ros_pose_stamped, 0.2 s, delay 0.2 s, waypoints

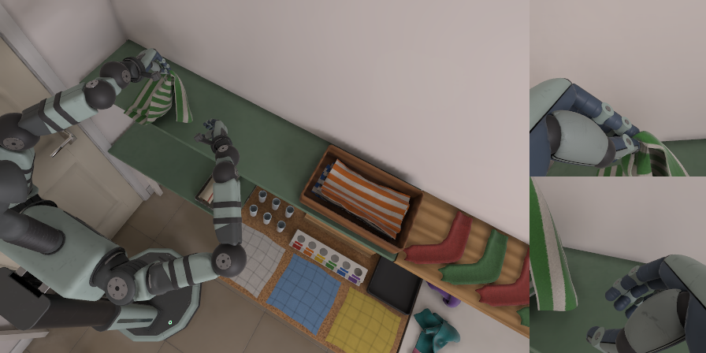R 572 -116 567, -6 80 -60, 100 9 1, 28, tips 13 19 104, 18 60 105, 4 60 105, -11 61 102. L 625 39 707, 46 -23 -85, -79 -55 -28, 0, tips 11 -33 105, 18 -40 105, 5 -42 107, -11 -38 102. Base. Camera 160 -536 1431, 39 17 -91, 51 -86 6
right_pose: {position: {x: 0.5724, y: -0.1159, z: 0.5666}, orientation: {x: -0.602, y: -0.661, z: -0.306, w: 0.326}}
right_gripper: {position: 0.0285}
right_thumb: {thumb_x: 0.0126, thumb_y: 0.0188, thumb_z: 0.1044}
right_index: {index_x: 0.0179, index_y: 0.0599, index_z: 0.1054}
right_middle: {middle_x: 0.0038, middle_y: 0.0599, middle_z: 0.1051}
right_ring: {ring_x: -0.0109, ring_y: 0.0606, ring_z: 0.1023}
left_pose: {position: {x: 0.6253, y: 0.0386, z: 0.7074}, orientation: {x: -0.837, y: 0.476, z: -0.270, w: 0.013}}
left_gripper: {position: 0.0000}
left_thumb: {thumb_x: 0.0114, thumb_y: -0.0332, thumb_z: 0.1047}
left_index: {index_x: 0.0185, index_y: -0.0405, index_z: 0.1050}
left_middle: {middle_x: 0.0050, middle_y: -0.0424, middle_z: 0.1067}
left_ring: {ring_x: -0.0107, ring_y: -0.0381, ring_z: 0.1020}
base: {forward: 0.0000, left: 0.0000, turn_left: 0.000}

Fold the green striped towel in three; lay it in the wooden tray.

right_pose: {position: {x: 0.5741, y: -0.1180, z: 0.5648}, orientation: {x: -0.620, y: -0.642, z: -0.319, w: 0.318}}
right_gripper: {position: 0.0281}
right_thumb: {thumb_x: 0.0127, thumb_y: 0.0188, thumb_z: 0.1044}
right_index: {index_x: 0.0179, index_y: 0.0600, index_z: 0.1054}
right_middle: {middle_x: 0.0038, middle_y: 0.0600, middle_z: 0.1051}
right_ring: {ring_x: -0.0108, ring_y: 0.0607, ring_z: 0.1023}
left_pose: {position: {x: 0.6361, y: 0.0298, z: 0.7060}, orientation: {x: -0.818, y: 0.501, z: -0.282, w: 0.013}}
left_thumb: {thumb_x: 0.0167, thumb_y: -0.0647, thumb_z: 0.0880}
left_index: {index_x: 0.0149, index_y: -0.0223, index_z: 0.0955}
left_middle: {middle_x: 0.0039, middle_y: -0.0316, middle_z: 0.1006}
left_ring: {ring_x: -0.0106, ring_y: -0.0383, ring_z: 0.1020}
base: {forward: 0.0001, left: 0.0002, turn_left: 0.000}
